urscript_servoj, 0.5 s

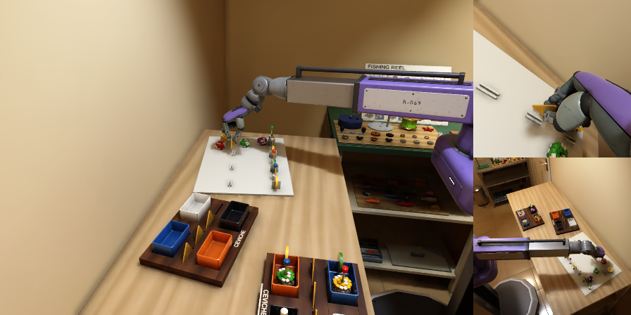R joints 18 86 200 19 -53 -33, 802 -184 74, 0 -1 -100, 99 13 0, 1, tips 15 41 121, 24 57 122, 6 55 123, -8 30 71, -18 31 64. Torso joints 687. Base. Camera 522 957 599, 20 -87 -46, -97 -23 1
servoj([0.3187, 1.4941, 0.200, 0.3245, -0.9242, -0.5690])
rq_move(254)
set_thumb([0.015, 0.041, 0.121])
set_index([0.024, 0.057, 0.122])
set_middle([0.006, 0.055, 0.123])
set_ring([-0.008, 0.030, 0.071])
set_little([-0.018, 0.031, 0.064])
set_torso([0.687])
set_base([0.000, 0.000, 0.0000])

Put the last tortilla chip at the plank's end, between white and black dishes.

servoj([0.1268, 1.4890, 0.150, 0.1517, -0.8594, -0.2445])
rq_move(255)
set_index([0.023, 0.058, 0.122])
set_middle([0.006, 0.054, 0.123])
set_ring([-0.008, 0.030, 0.072])
set_little([-0.017, 0.031, 0.067])
set_base([0.000, 0.000, 0.0001])
